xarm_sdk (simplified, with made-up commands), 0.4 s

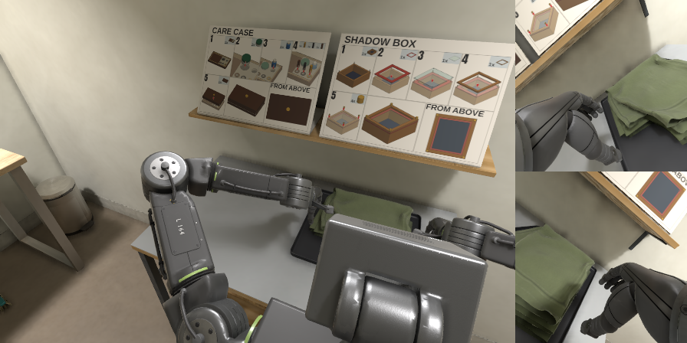R 523 -138 171, 14 8 -99, 99 -4 14, 63, tips 13 1 104, 18 77 105, 3 77 105, -11 78 102, -23 78 91. L 523 163 171, 14 -8 -99, -99 -4 -14, 63, tips 13 -2 105, 18 -78 106, 3 -78 106, -11 -78 102, -23 -77 91. Base. Camera -93 35 782, 71 36 -60, 42 -91 -3
right.set_servo_cartesian([522.8, -138.3, 171.5, 172.0, -5.1, 88.1])
right.set_gripper_position(667)
right.move_thumb(13.0, 1.3, 104.1)
right.move_index(18.0, 77.0, 105.4)
right.move_middle(3.2, 77.5, 105.2)
right.move_ring(-10.6, 77.9, 102.1)
right.move_little(-22.9, 78.0, 90.6)
left.set_servo_cartesian([523.1, 162.5, 171.1, -172.0, -4.9, -88.4])
left.set_gripper_position(667)
left.move_thumb(13.0, -1.7, 104.8)
left.move_index(17.6, -77.5, 105.6)
left.move_middle(2.9, -77.6, 105.6)
left.move_ring(-10.6, -77.7, 102.5)
left.move_little(-22.6, -77.1, 90.9)
base.move(0.0, 0.0, 0.0)

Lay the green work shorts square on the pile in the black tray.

right.set_servo_cartesian([497.7, -139.2, 181.1, 174.2, -4.6, 87.9])
right.set_gripper_position(692)
right.move_thumb(13.0, -0.2, 104.1)
right.move_index(18.0, 78.5, 105.4)
right.move_middle(3.2, 79.0, 105.2)
right.move_ring(-10.6, 79.5, 102.1)
right.move_little(-22.9, 80.5, 89.6)
left.set_servo_cartesian([494.4, 183.4, 180.7, -174.6, -4.6, -88.0])
left.set_gripper_position(697)
left.move_thumb(13.0, 0.7, 104.8)
left.move_index(17.6, -79.1, 105.6)
left.move_middle(2.9, -79.2, 105.6)
left.move_ring(-10.6, -79.3, 102.5)
left.move_little(-23.3, -80.6, 89.9)
base.move(-0.1, 0.1, 0.0)
